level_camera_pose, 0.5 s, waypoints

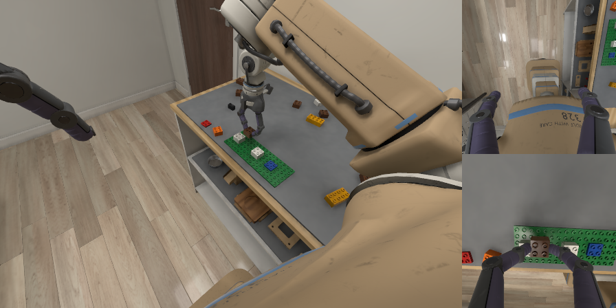R 66 440 511, 1 100 0, 63 -1 -77, 24, tips 0 -19 145, 0 22 146. L -197 113 88, 0 100 0, 79 0 62, 126, tips 0 75 146, 0 -74 147. Base. Head -38 48. Camera 512, 0 74 67, 100 0 0
R517610378501600500563499423024t500500500i500500500 L451528272500600500579500562126t500500500i500500500 B500500500 E500500

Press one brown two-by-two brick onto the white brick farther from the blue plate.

R507611379500600500562500422010t500531483i500454472
